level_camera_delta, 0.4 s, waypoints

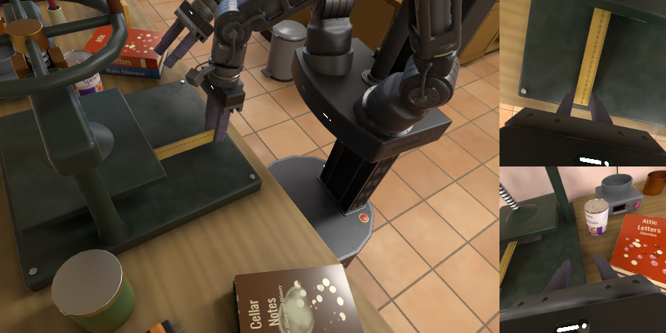R -175 518 778, -63 67 -39, -53 0 85, 54. L -27 561 554, -11 99 -7, -52 1 85, 33. Camera 637, 8 78 63, 99 -10 0

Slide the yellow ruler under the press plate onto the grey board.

R499500500500500500500 L416505501500500501467
